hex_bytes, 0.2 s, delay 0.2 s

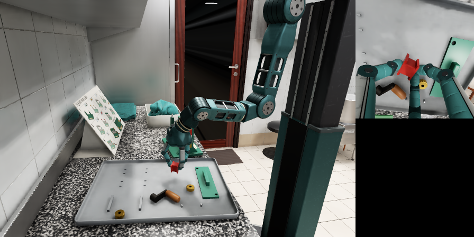R 7 448 735, 0 100 0, 96 0 -27, 20, tips 0 -34 153, 9 5 151, -9 5 153. Base. Camera 1358, 0 33 94, 100 -1 0

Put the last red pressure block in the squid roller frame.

89776C76580980C8A0F4B8007EB80B81980D8237DF81480D800800800
